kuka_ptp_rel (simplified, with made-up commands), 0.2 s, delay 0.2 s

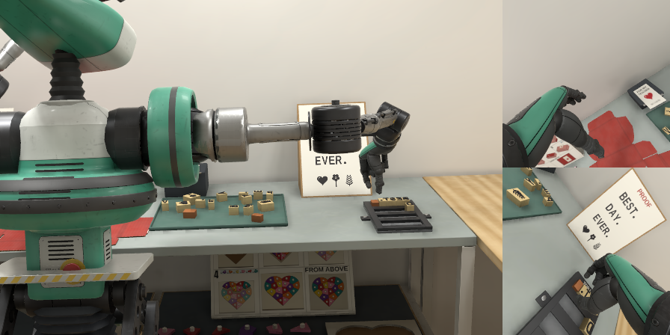R joints 80 93 -76 68 118 -55 -54, 462 -653 70, 2 -10 -99, 95 30 -1, 23, tips 15 20 124, 15 73 125, 6 43 74, -10 40 65, -21 39 58. L joints 115 15 -55 73 58 -108 46, 587 50 401, 0 0 -100, -100 0 0, 96, tips 15 12 123, 21 -106 124, 4 -106 125, -13 -107 122, -28 -104 102. Torso joints 185. Base. Camera -1196 -366 551, 97 2 -25, 1 -100 -4

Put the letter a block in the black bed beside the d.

R: PTP_REL {A1 -0.19, A2 -2.74, A3 1.41, A4 3.64, A5 0.23, A6 -2.57, A7 -6.28}
R: GRIP(23.5)
L: PTP_REL {A1 0.00, A2 -0.04, A3 -0.02, A4 -0.07, A5 -0.01, A6 0.03, A7 -0.02}
